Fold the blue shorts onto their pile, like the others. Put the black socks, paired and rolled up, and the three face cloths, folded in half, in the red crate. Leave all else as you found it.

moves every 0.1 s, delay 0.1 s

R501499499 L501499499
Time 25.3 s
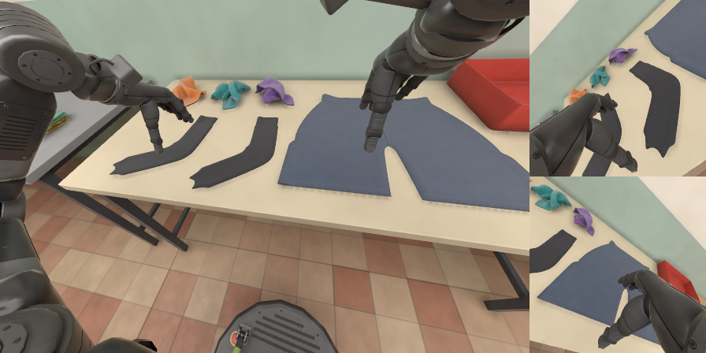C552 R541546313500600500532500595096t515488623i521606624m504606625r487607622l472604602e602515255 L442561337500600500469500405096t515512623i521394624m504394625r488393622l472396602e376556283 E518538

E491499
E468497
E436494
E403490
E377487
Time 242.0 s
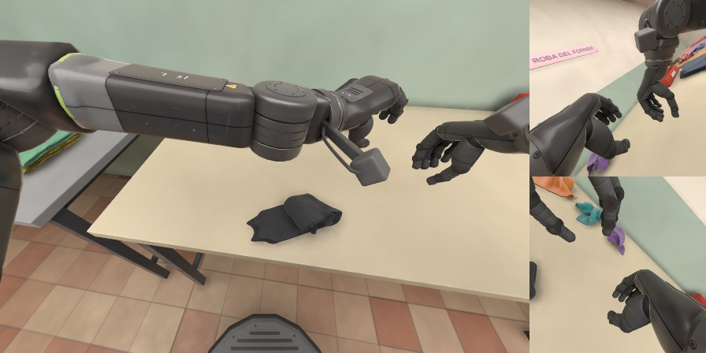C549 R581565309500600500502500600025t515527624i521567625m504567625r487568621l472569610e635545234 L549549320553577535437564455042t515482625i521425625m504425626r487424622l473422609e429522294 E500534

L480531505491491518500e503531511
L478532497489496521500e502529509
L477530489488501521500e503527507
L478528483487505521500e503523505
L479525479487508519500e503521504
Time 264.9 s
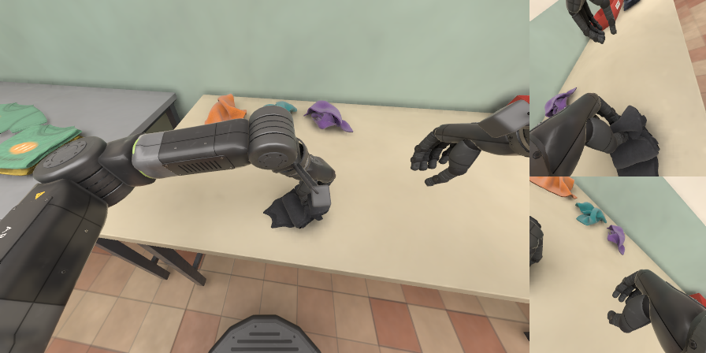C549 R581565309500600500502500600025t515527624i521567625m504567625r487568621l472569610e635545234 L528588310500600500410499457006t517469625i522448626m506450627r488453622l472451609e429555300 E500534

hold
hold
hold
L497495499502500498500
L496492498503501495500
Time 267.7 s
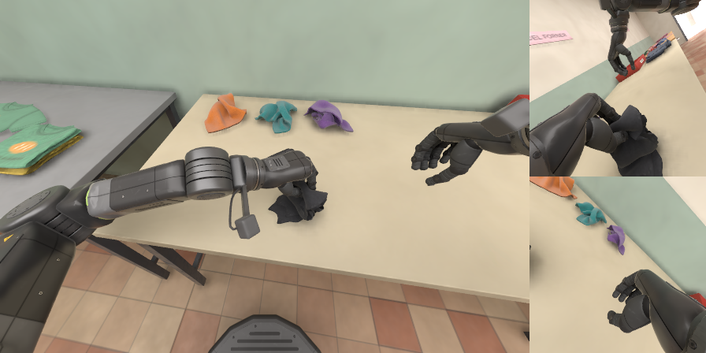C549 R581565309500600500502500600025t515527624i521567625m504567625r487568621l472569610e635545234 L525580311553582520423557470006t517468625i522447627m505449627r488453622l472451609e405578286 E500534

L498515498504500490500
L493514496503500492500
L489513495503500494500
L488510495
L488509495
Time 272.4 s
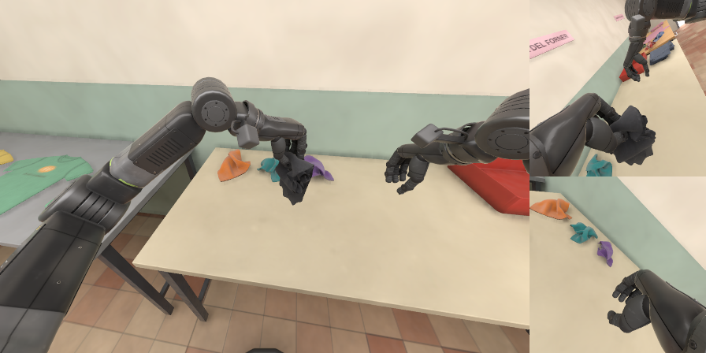C539 R581572332500600501502499600025t515527624i521567625m504567625r487568621l472569610e631559258 L519560339532594512413534466006t517468625i522447626m505449627r488453622l472451609e418564307 E500534

R499491499499500500500e498492500 L499490500e505495496
Re498500502 L498497500499500500500e505501499
hold
L499499499
hold
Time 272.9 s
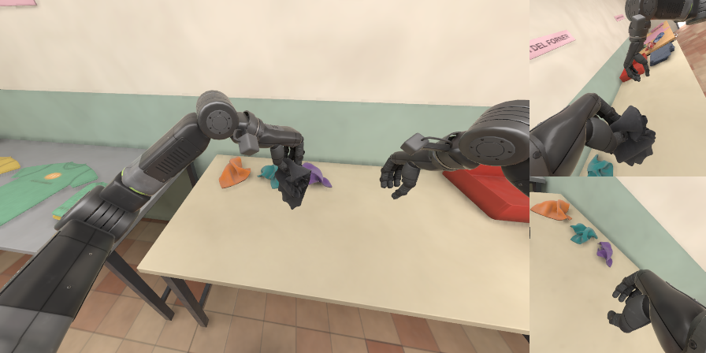C538 R581575334500600500502500600025t515527624i521567625m504567625r487568621l472569610e630562259 L519562341532594511413534466006t517468625i522447626m505449627r488453622l472451609e420568307 E500534

hold
hold
hold
hold
hold
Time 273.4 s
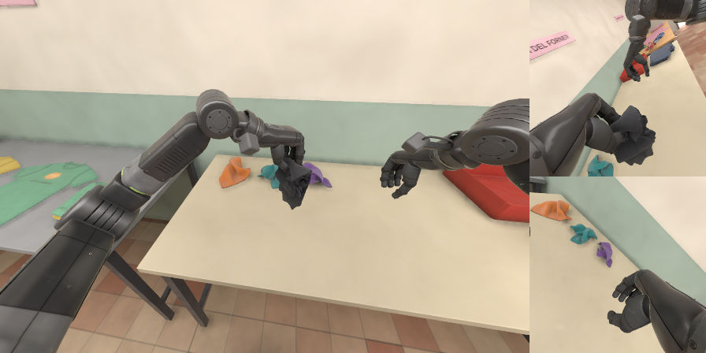C538 R581574334500600500502500600025t515527624i521567625m504567625r487568621l472569610e630562260 L519562341532594512413534466006t517468625i522447626m505449627r488453622l472451609e420568308 E500534

hold
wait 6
B500498499
B501492496
B502485493
B503478491
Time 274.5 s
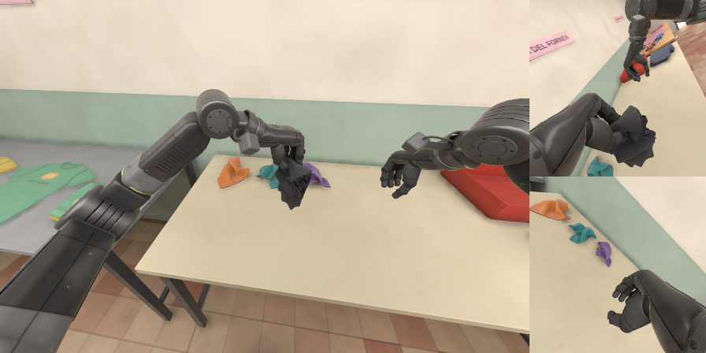C538 R582574334500600500502500600025t515527624i521567625m504567625r487568621l472569610e632562260 L519562341533594512413535466006t517468625i522447626m505449627r488453622l472451609e421568308 E500534

R503500500 B503472488
B503466485
B504461483
B505456481
B505451479
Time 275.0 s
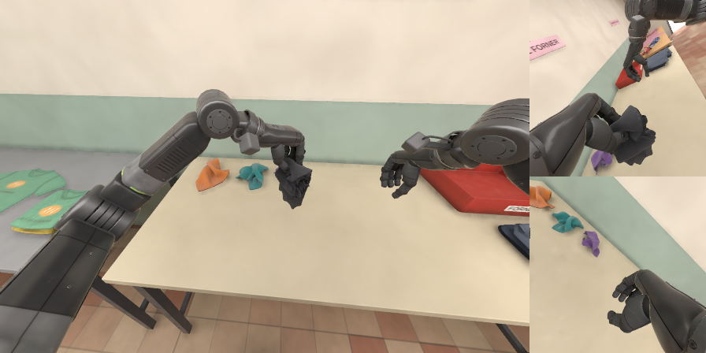C538 R582574334500600500502500600025t515527624i521567625m504567625r487568621l472569610e628562260 L519562341532594512413534466006t517468625i522447626m505449627r488453622l473451609e417568307 E500534

B505447477
B505445476
B505442474
B506439473
B506438473
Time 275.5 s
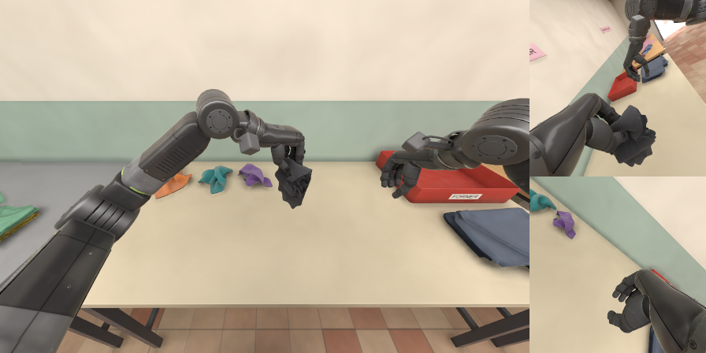C538 R582574334500600500502500600025t515527624i521567625m504567625r487568621l472569610e631562260 L519562340532594512413534466006t518468625i522447626m505449627r488453622l473451609e420568308 E500534

B506437473
B506438473
B506437472
B505440474
B505442475
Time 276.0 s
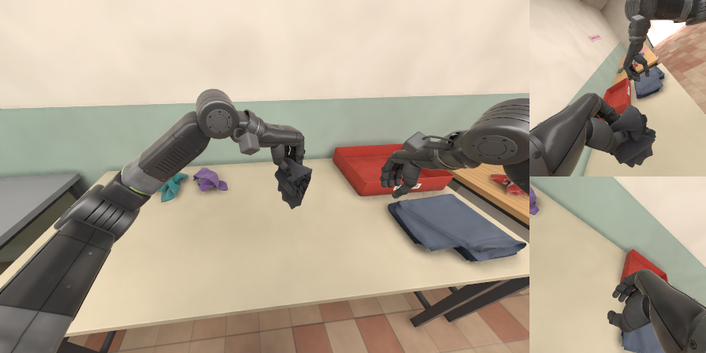C538 R581574334500600500502500600025t515527624i521567625m504567625r487568621l472569610e626562260 L519562340532594512413534466006t518468625i522447626m505449627r488453622l473451609e415568306 E500534

B505444476
B505449477
B505452479
B505457481
B504461483
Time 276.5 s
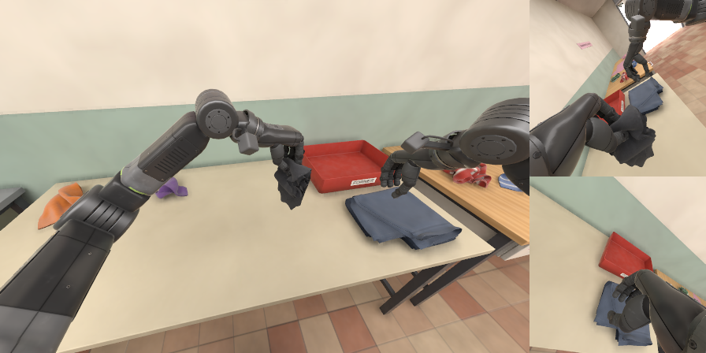C538 R581574334500600500502500600025t515527624i521567625m504567625r487568621l472569610e630562260 L518562340532594512413534466005t518468625i522447626m505450627r488453622l472451609e419568307 E500534

B503466485
B503473489
B503480491
B502486494
B501492497
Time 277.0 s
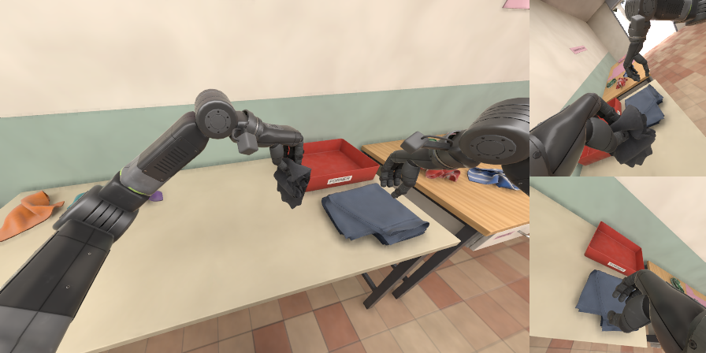C538 R581574334500600500501500600025t515527624i521567625m504567625r487568621l472569610e629562260 L518562340532594512413534466005t518468625i522447626m505450627r488453622l472451609e418568307 E500534

B501495499
B503491499
B507481500
B511469500
B515459500
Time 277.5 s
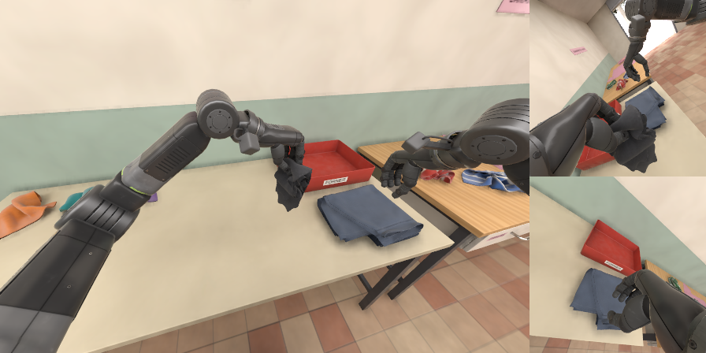C538 R582574334501600500502500600025t515527624i521567625m504567625r487568621l472569610e633562260 L519562341533594512413535466005t518468625i522447626m505450627r488453622l473451609e422568308 E500534

B518452499
B520448499
B520445500
B520445500
B519448499
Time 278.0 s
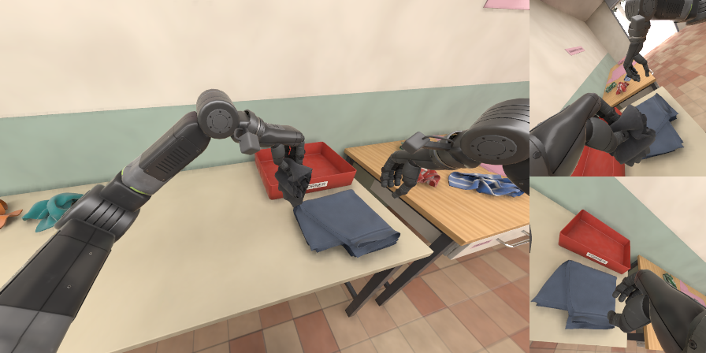C538 R581574334500600500502500600025t515527624i521567625m504567625r487568621l472569610e627562259 L519562341532594512413534466005t519468625i522447626m505450627r488453622l472451609e417568306 E500534

B518454499
B515460500
B512469500
B508479500
B503490500
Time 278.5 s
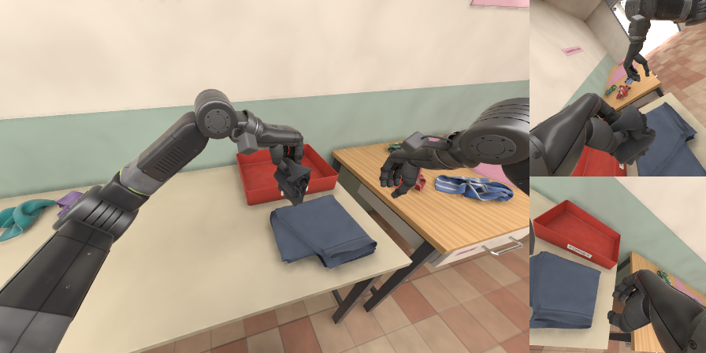C538 R580574334500600500502500600025t515527624i521567625m504567625r487568621l472569610e629562260 L518562340532594512412534466005t519468625i522447626m505450627r488453622l472451609e417568307 E500534

hold
hold
B501500500
B501498500
B501497500
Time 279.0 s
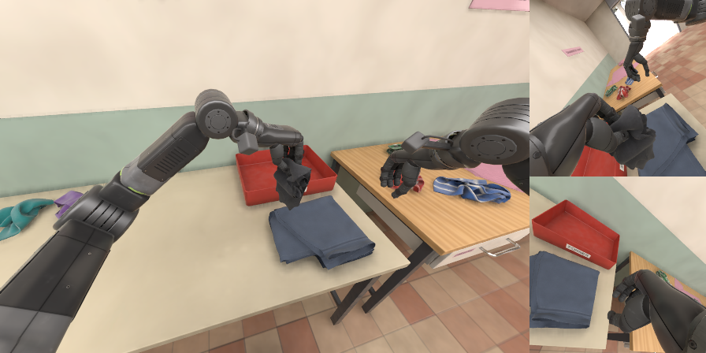C538 R582574334500600500502500600025t515527624i521567625m504567625r487568621l472569610e631562260 L519562341532594512413534466005t519468625i522447626m505450627r488453622l472451609e420568308 E500534

B501496500
B502496500
B502496500
B502496500
B502495500
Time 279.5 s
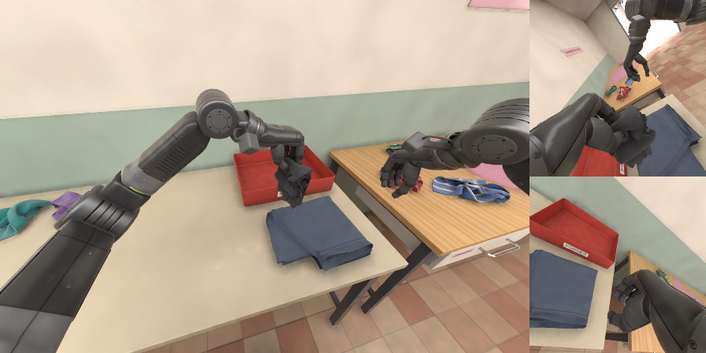C538 R581574334500600500502500600025t515527624i521567625m504567625r487568621l472569610e630562260 L519562341532594512413534466005t519468625i522447626m505450627r488453622l473451609e419568307 E500534

B502494500
B502493500
B502493499
B503493499
B503493500
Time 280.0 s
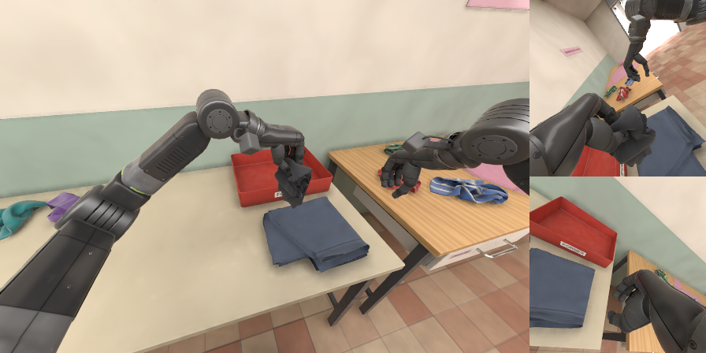C538 R581574334500600500502500600025t515527624i521567625m504567625r487568621l472569610e630562260 L519562341532594512413534466005t519468625i522447626m505450627r488453622l473451609e419568308 E500534

B503492501
B503492500
B503491500
B503491500
B503491500
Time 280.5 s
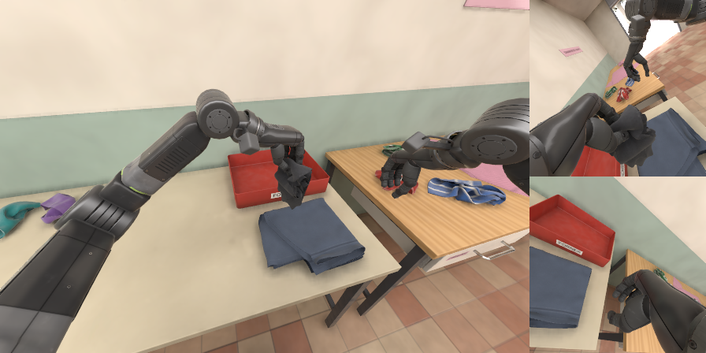C538 R581574334500600500502500600025t515527624i521567625m504567625r487568621l472569610e630562260 L519562341532594512413534466005t519468625i522447626m505450627r488453622l473451609e420568308 E500534

B504491499
B504490500
B504490500
B504490500
B504490500
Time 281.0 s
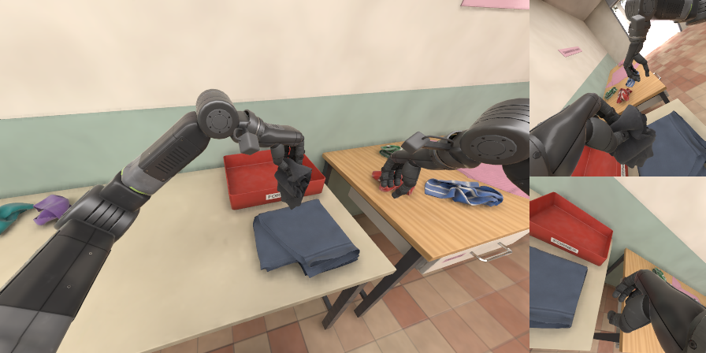C538 R581574334500600500502500600025t515527624i521567625m504567625r487568621l472569610e630562259 L519562341532594512413534466005t519468625i522447626m505450627r488453622l472451609e419568307 E500534

B503490500
B503489500
B504489500
B504490500
B504490500
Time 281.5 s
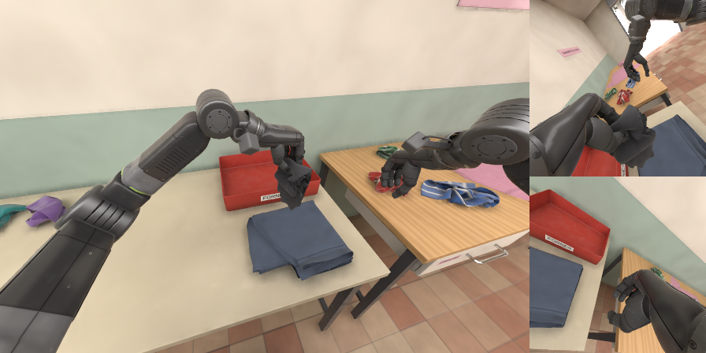C538 R581574334500600500502500600025t515527624i521567625m504567625r487568621l472569610e630562260 L519562341532594512413534466005t519468625i522447626m505450627r488453622l472451609e419568308 E500534

B504490500
B504490500
B503490499
B503491500
B504491500
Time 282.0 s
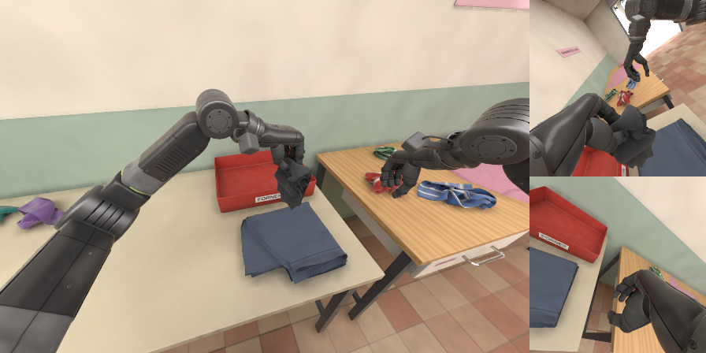C538 R581574334500600500502500600025t515527624i521567625m504567625r487568621l472569610e630562260 L519562341532594512413534466005t519468625i522447626m505450627r488453622l472451609e419568308 E500534

B504491500
B503491500
B503492500
B503492500
B503492500
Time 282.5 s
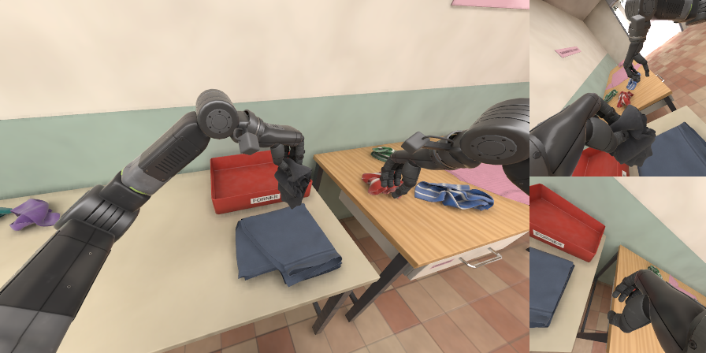C538 R581574334500600500502500600025t515527624i521567625m504567625r487568621l472569610e630562260 L519562340532594512413534466005t519468625i522447626m505450627r488453622l473451609e419568307 E500534

B503492500
B502493500
B502494500
B502494500
B502495500
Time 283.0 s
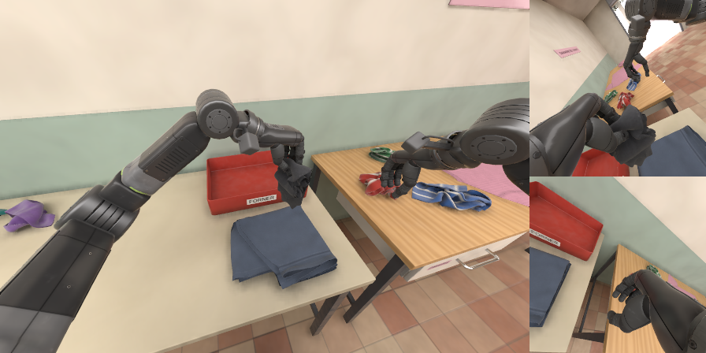C538 R581574334500600500502500600025t515527624i521567625m504567625r487568621l472569610e630562260 L519562340532594512413534466005t519468625i522447626m505450627r488453622l472451609e420568308 E500534

B502495500
B502496499
B501496500
B501497500
B501497500
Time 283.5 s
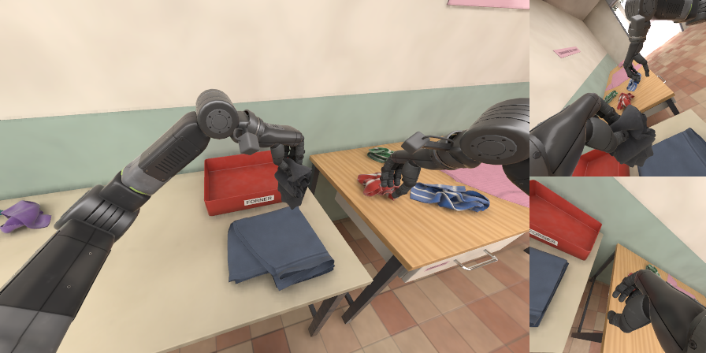C538 R581574334500600500502500600025t515527624i521567625m504567625r487568621l472569610e630562260 L519562340532594512413534466005t519468625i522447626m505450627r488453622l473451609e419568307 E500534

B501498500
B501498500
hold
B500499500
B503493500
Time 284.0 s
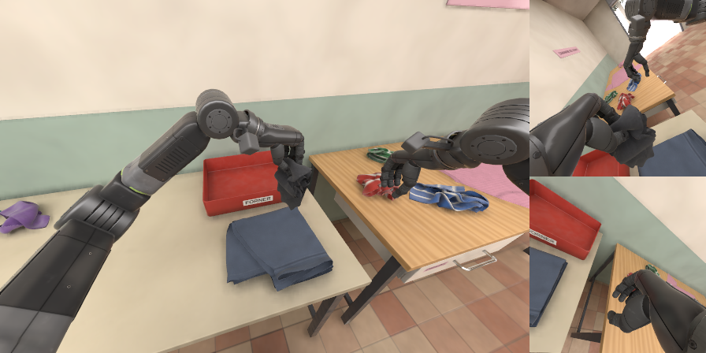C538 R581574334500600500502500600025t515527624i521567625m504567625r487568621l472569610e630562260 L519562341532594512413534466005t519468625i522447626m505450627r488453622l472451609e420568307 E500534

B507480500
B512467500
B516458500
B518453499
B517453499
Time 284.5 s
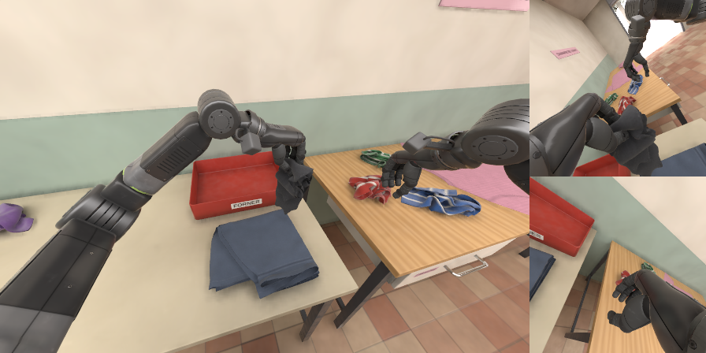C538 R582574334500600500502500600025t515527624i521567625m504567625r487568621l472569610e630562259 L519562341532594512412534466005t519468625i522447626m505450627r488453622l472451609e420568308 E500534

B515459500
B512468500
B507481500
hold
hold
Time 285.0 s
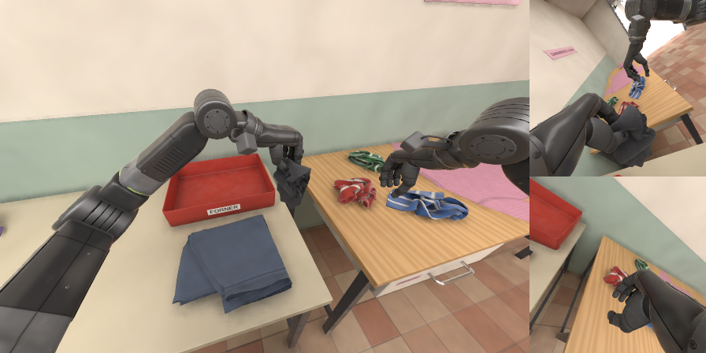C538 R580574333500600500501500600025t515527624i521567625m504567625r487568621l472569610e628562260 L517562340532594512412534466005t519468625i522447626m505450627r488453622l472451609e417568307 E500534

hold
hold
hold
hold
hold
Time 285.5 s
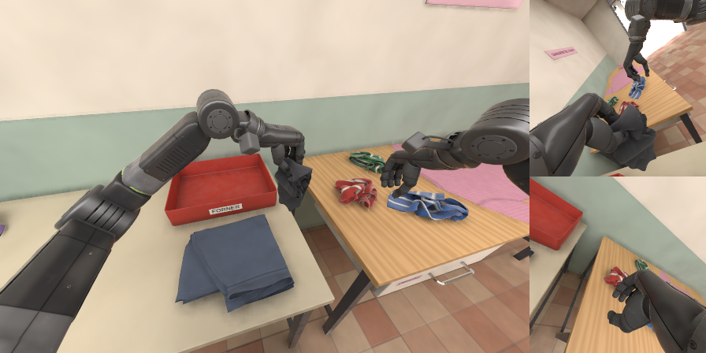C538 R582574334500600500502500600025t515527624i521567625m504567625r487568621l472569610e630562260 L519562341532594512412534466005t519468625i522447626m505450627r488453622l473451609e420568308 E500534

hold
hold
hold
hold
hold
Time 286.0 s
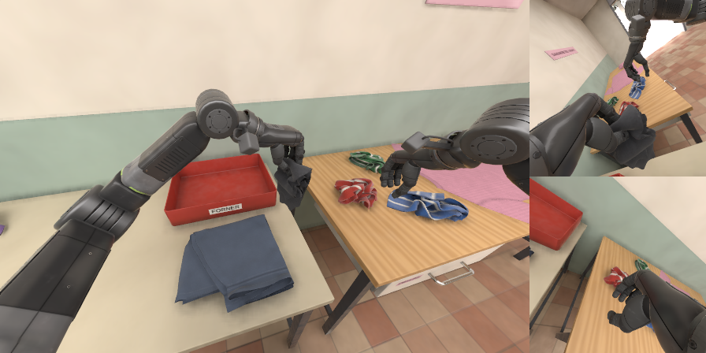C538 R581574334500600500502500600025t515527624i521567625m504567625r487568621l472569610e630562260 L519562341532594512413534466005t519468625i522447626m505450627r488453622l473451609e420568308 E500534

hold
hold
hold
hold
hold
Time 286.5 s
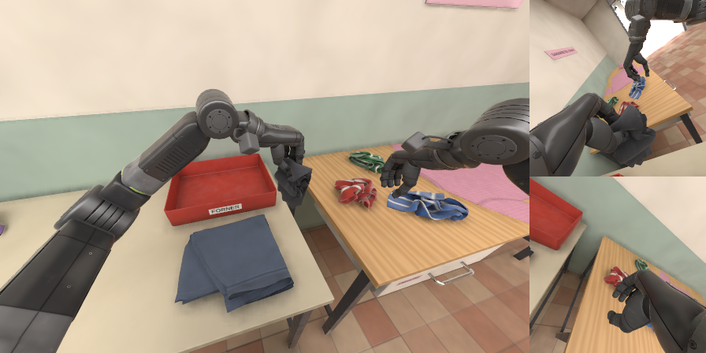C538 R581574334500600500502500600025t515527624i521567625m504567625r487568621l472569610e630562260 L519562341532594512413534466005t519468625i522447626m505450627r488453622l472451609e420568308 E500534

hold
hold
hold
hold
hold
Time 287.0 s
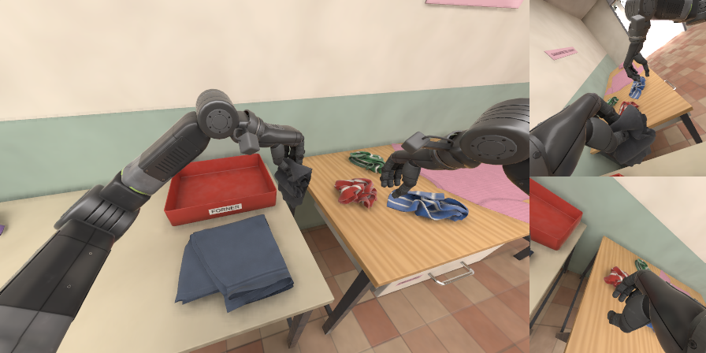C538 R581574334500600500502500600025t515527624i521567625m504567625r487568621l472569610e630562260 L519562341532594512413534466005t519468625i522447626m505450627r488453622l473451609e420568308 E500534

hold
hold
hold
hold
hold
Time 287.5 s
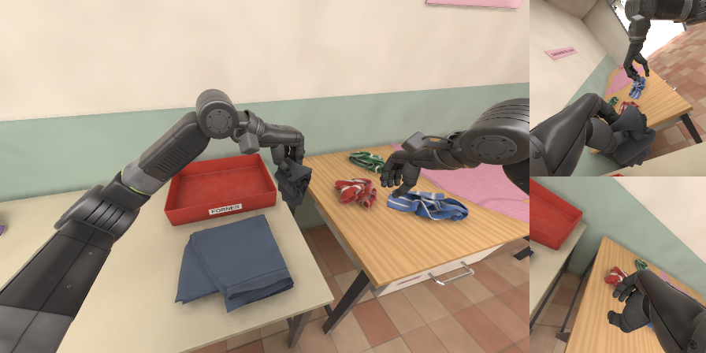C538 R581574334500600500502500600025t515527624i521567625m504567625r487568621l472569610e630562260 L519562341532594512413534466005t519468625i522447626m505450627r488453622l473451609e420568308 E500534

hold
hold
hold
hold
hold
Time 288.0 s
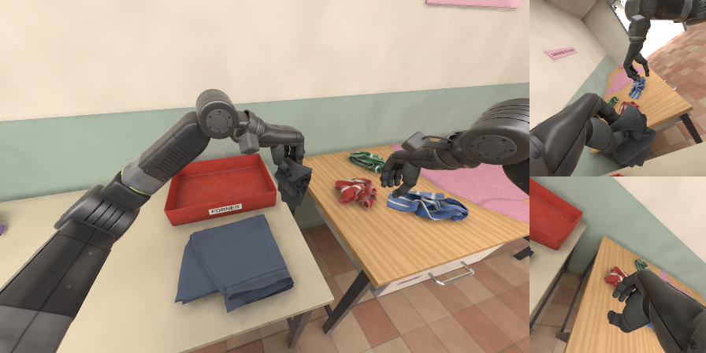C538 R581574334500600500502500600025t515527624i521567625m504567625r487568621l472569610e630562260 L519562341532594512413534466005t519468625i522447626m505450627r488453622l472451609e420568308 E500534

hold
hold
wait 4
L493499502
L487499506
L483499508
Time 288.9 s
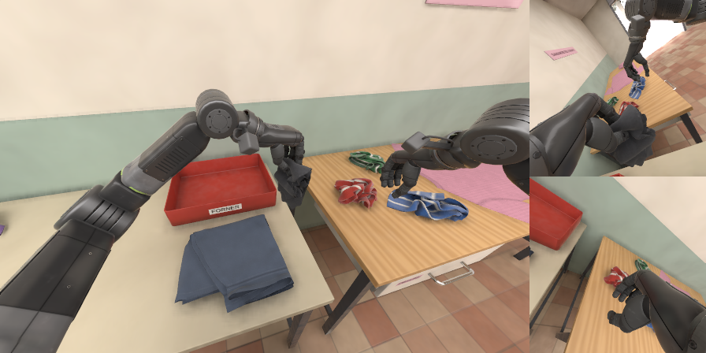C538 R581574334500600500502500600025t515527624i521567625m504567625r487568621l472569610e630562260 L517562341532594512413534466005t519468625i522447626m505450627r488453622l472451609e418568307 E500534

L482499509
L481499509
L480499510500499500500
L479500511
L478500511
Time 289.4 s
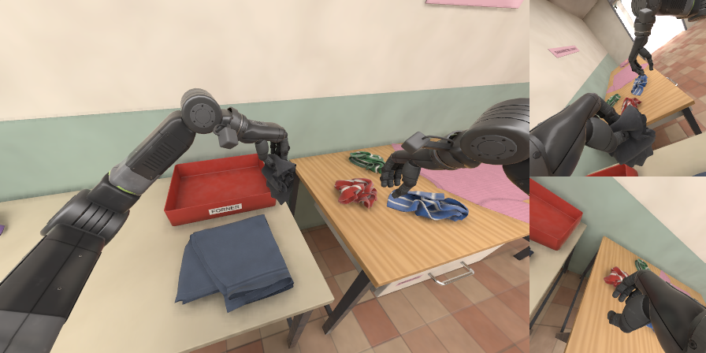C538 R581574334500600500502500600025t515527624i521567625m504567625r487568621l472569610e630562260 L507562348532594512413534465005t518468625i522447626m505450627r488453622l472451609e413569305 E500534

L476500511
L475500512
L474500513501499500500
L474500513
L473501513
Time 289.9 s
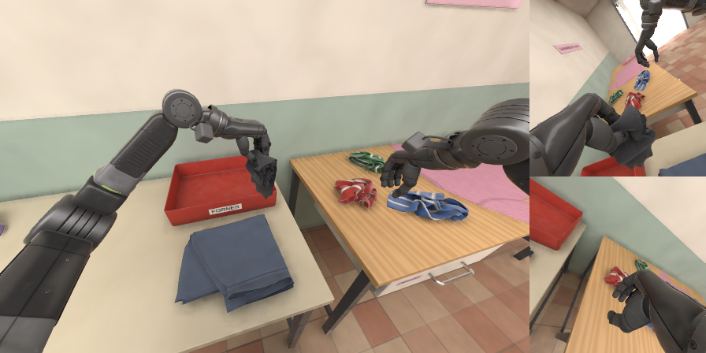C538 R581574334500600500502500600025t515527624i521567625m504567625r487568621l472569610e631562260 L496563354532594513413535464005t518468625i522447626m505450627r488453622l473451609e408570302 E500534

L472501514500500501500
L469501515
L468501516
L467502518
L465502519
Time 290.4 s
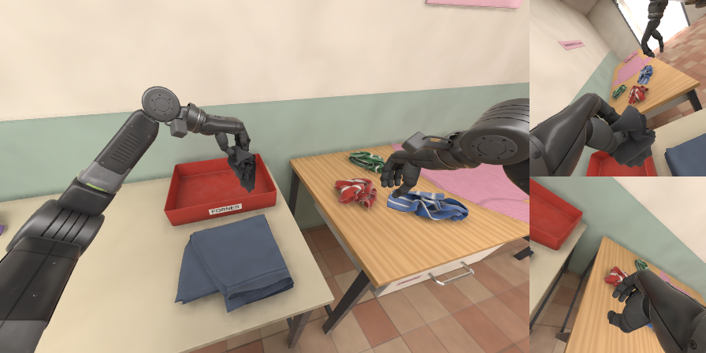C538 R582574334500600500502500600025t515527624i521567625m504567625r487568621l472569610e631562260 L481564362531594513413534464005t518468625i522447626m505450627r488453622l473451609e404570300 E500534

L464503519
L464503519
L464504519
L465505518e497493499
L466505516e497493499
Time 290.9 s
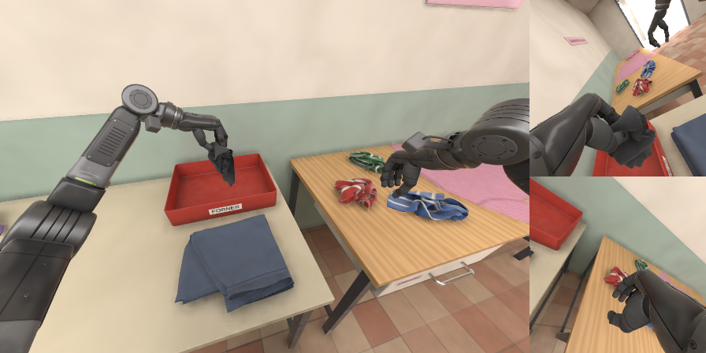C538 R582574334500600500502500600025t515527624i521567625m504567625r487568621l472569610e631562260 L463567373532594513413534464005t518468625i522447626m505450627r488453622l472451609e402568299 E500534

L466506514e499494500
L468507512e500495500
L470508510e499494500
L473511507e499499499
L475515503e497503498
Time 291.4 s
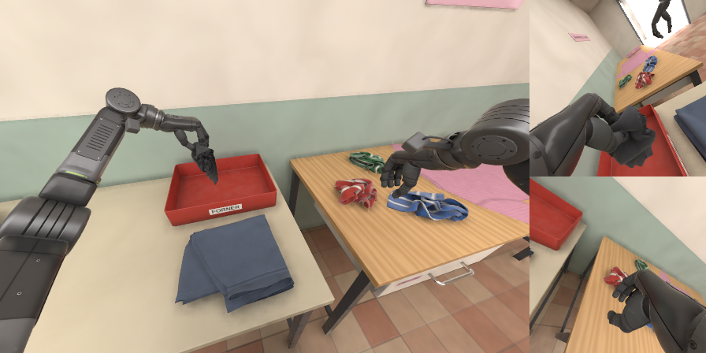C538 R582574334500600500502500600025t515527624i521567625m504567625r487568621l472569610e631562259 L446572381532594513413534464005t519468625i522447626m505450627r488453622l472451609e401566299 E500534

L476522501e495508495
L476530500e493511494
L479534500
L485535500
L495532502
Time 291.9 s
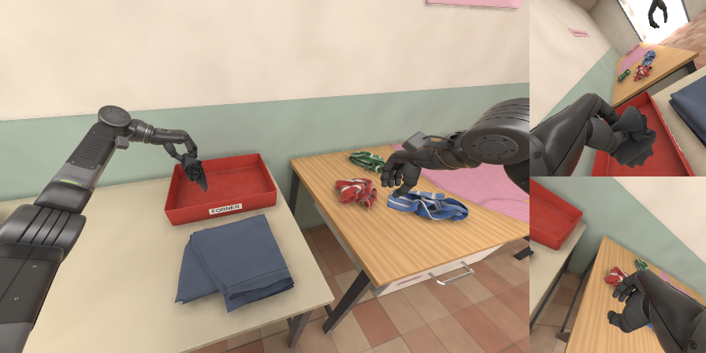C538 R582574334500600500502500600025t515527624i521567625m504567625r487568621l472569610e631562260 L435585382531594513413534464005t519468625i522447626m505450627r488453622l472451609e399572297 E500534

L504530504
L514528506
L520527507
L522524507
L521521508
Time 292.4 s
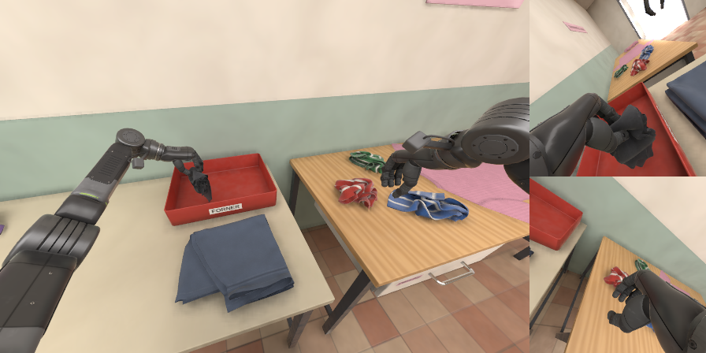C538 R582574334500600500502500600025t515527624i521567625m504567625r487568621l472569610e631562259 L442602385531594513413534464005t519468625i522447626m505450627r488453622l472451609e404578298 E500534

L522520508
L521518508
L521516507
L520514507
L519514507
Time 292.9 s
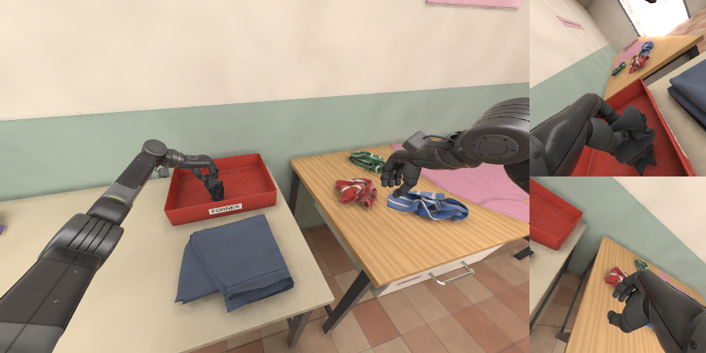C538 R582574334500600500502500600025t515527624i521567625m504567625r487568621l472569610e631562259 L452611389531594513413534464005t519468625i522447626m505450627r488453622l472451609e413581302 E500534

L518513507
L517513507
L517511506
L515510505
L514509505
